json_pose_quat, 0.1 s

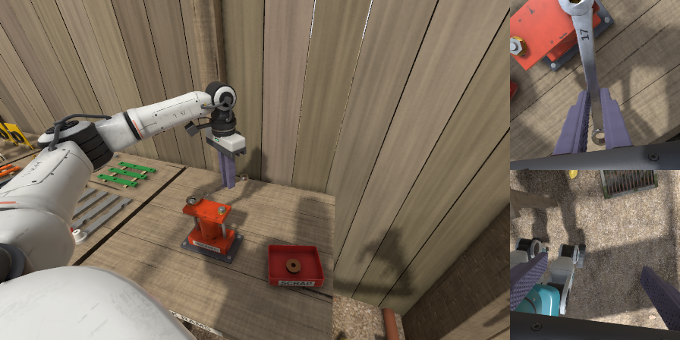R 300 -270 362, 0 0 -100, 0 -100 0, 128. L 477 443 159, 0 -1 -100, 16 99 -1, 16. Base. Camera 138 57 546, 64 53 -56, 64 -77 0
{"right": {"position": [0.300, -0.270, 0.362], "rotation": [0.000, -1.000, 0.001, -0.001], "gripper": 0.128}, "left": {"position": [0.477, 0.443, 0.159], "rotation": [0.001, -0.081, -0.997, 0.004], "gripper": 0.016}, "base": [0.000, 0.000, 0.000]}

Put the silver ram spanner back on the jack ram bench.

{"right": {"position": [0.300, -0.269, 0.362]}, "left": {"position": [0.489, 0.445, 0.160], "rotation": [0.001, -0.072, -0.997, 0.004], "gripper": 0.000}}
